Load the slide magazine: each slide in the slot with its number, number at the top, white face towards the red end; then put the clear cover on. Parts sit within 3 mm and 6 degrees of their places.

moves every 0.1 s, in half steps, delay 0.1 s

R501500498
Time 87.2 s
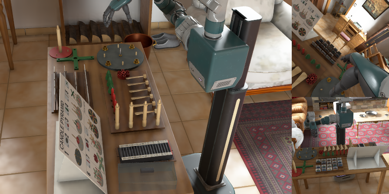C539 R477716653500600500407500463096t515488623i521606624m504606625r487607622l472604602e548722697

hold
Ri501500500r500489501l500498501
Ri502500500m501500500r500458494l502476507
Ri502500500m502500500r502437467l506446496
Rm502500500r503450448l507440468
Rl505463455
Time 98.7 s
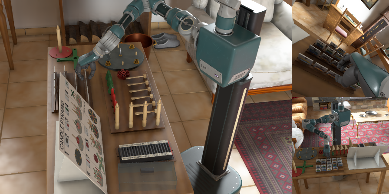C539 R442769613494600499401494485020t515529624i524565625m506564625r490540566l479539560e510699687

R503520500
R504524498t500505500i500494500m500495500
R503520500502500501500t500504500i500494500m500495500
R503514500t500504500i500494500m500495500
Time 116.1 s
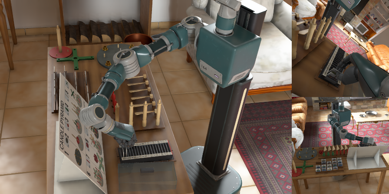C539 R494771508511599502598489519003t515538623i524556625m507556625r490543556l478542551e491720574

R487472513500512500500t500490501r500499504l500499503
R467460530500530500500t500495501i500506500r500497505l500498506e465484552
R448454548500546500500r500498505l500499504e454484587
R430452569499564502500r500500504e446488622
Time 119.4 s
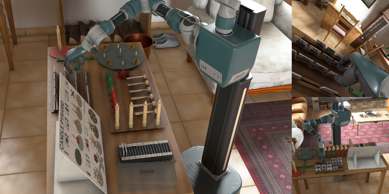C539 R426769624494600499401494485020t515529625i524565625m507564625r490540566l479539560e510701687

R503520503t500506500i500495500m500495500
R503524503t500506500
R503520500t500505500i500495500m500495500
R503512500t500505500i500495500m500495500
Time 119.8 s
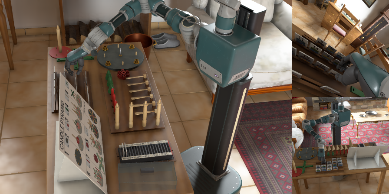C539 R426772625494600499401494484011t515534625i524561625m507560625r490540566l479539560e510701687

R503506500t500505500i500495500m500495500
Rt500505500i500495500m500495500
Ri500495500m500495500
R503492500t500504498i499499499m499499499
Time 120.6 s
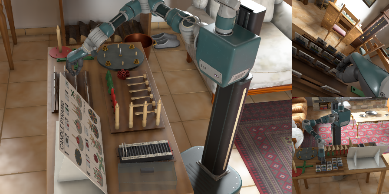C539 R426771625494600499401494484000t515541624i524555626m506555625r490540564l478540558e510701687

R524412458r500500497l501501498
R540424427l500500498
R553446398r500500497l500500498
R557464381
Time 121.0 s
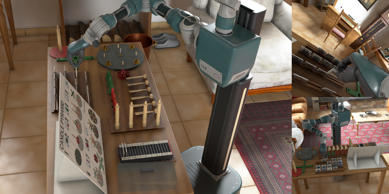C539 R431754617493600499401493484000t515541624i524554625m507555625r491540561l479540555e510701687

R557472378r499500497l500501498
R555476377
R556478375e430506421
R555482374498500499500r500501499l500501498
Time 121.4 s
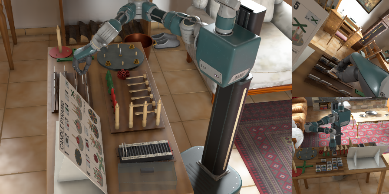C539 R442748592493600499401493484000t515541625i524554625m507555625r490540558l478541553e497707676

R554482376
R558492377
R558492377r500501499
R561494376e457506379
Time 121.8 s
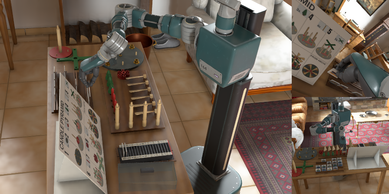C539 R453745567494600499401494484000t515541625i524554625m507555625r490541557l478542551e484708654

R564496379500498500500e468502375
R570500384r500502499e479502371
R573504386
R580508390
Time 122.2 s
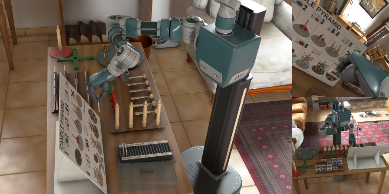C539 R466745542494600499401494484000t515541625i524554625m507555625r490542556l478542551e476709627

R585512394e508484377
R592520402e515456385
R590526411e522450391
R579536430498500499500e525478409
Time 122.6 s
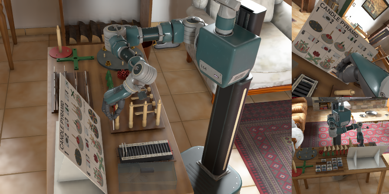C539 R483747520494600499402494484000t515541625i524554625m507555625r490543556l478542551e478706601

R561540452
R536538475
R517530488
R508516496
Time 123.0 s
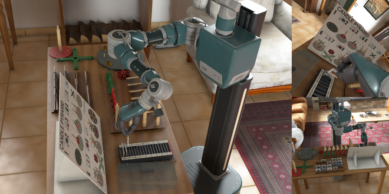C539 R496755509495600498401495484000t515541625i524554625m507555625r490543556l478542551e482705586

R506506499
R503500500
hold
hold
R506512502502496504500
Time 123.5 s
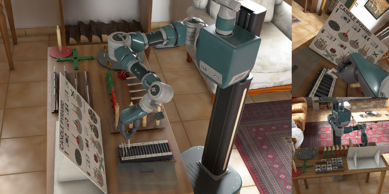C539 R497758508495600498401495484000t515541625i524554625m507555625r490543556l478542551e483706586

R509526505505492507500
R507532504503494505500
R504530501
R503530500
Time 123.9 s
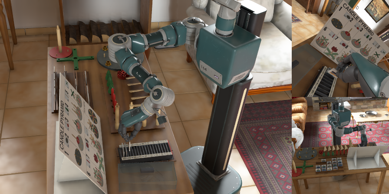C539 R497763509492600500402492480000t515541625i524554625m507555625r490543556l478542551e483708585

R503530500t500508497i499496498m499494497
R503528500e503508497
R503526500
R503520500
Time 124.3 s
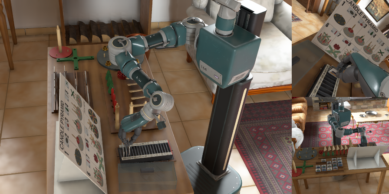C539 R497769509492600500402492480000t515540624i524554625m506554625r490543556l478542551e483711585

R502518501
hold
hold
hold
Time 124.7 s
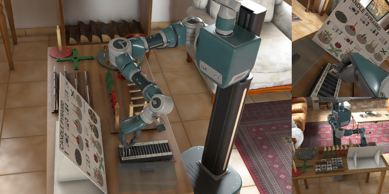C539 R497772509492600500402492480000t515540624i524554625m506554625r490543556l478542551e483713585

R503500500t500507498i500498499m500497498
Rt500502500i500499500m500499500
Rt500499500i500501500m500501500
R503500500t500499500m500501500
R503498500t500498500i500502500m500502500
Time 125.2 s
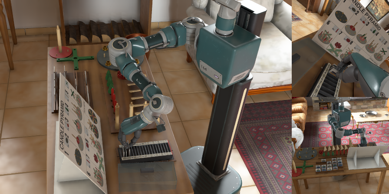C539 R497772509492600500402492480001t515539625i524555625m506555625r490543556l478542551e483713585

R503494500t500498500i500503500m500502500
R503480500t500494500i500506500m500505500r500499501l500499501
R502464501t500492500i500508500m500508500r500499502
R498442509i500506500r500498506l501498505
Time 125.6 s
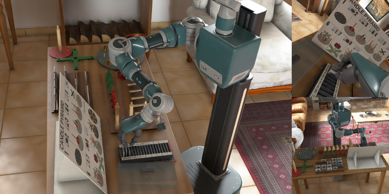C539 R497769509492600500402492480010t515535625i524560625m506559625r490543556l478541551e483712585

R491424521r500499504l501499504
R478410542r500499506l501498504e477438546
R466410563r500499505l500500504e477418569
R454422584500502500500r500498503e475432596
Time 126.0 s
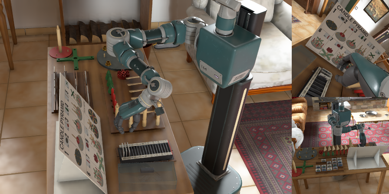C539 R494753515492600499402492480020t515530625i524564625m506565625r490541563l479539556e481704590

R447440596r500500502l500500502e478462614
R442458602501502498500e485478625
R440472604
R439484608501502498500
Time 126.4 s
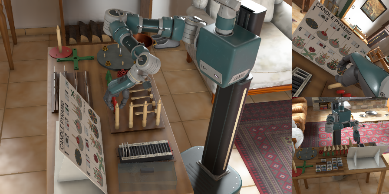C539 R482742535492600499402492481020t515530625i524564625m506565625r490540566l479539559e476694613

R441494609
R440506611e526514638
R438514610500502500500e537520634
R439520608
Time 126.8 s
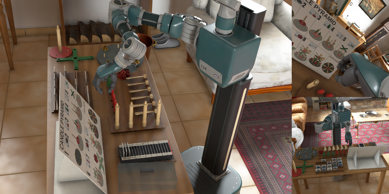C539 R468742558493600500402493482020t515530625i524564625m506565625r490540566l479539559e479695641

R441528607
R442536605500502500500
R443546603
R445558598
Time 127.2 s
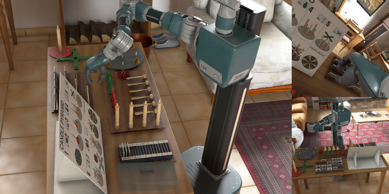C539 R455748580493600499402493483020t515530625i524564625m506565625r490541566l479539559e490700666

R451568587
R465570564
R478564542
R491550521
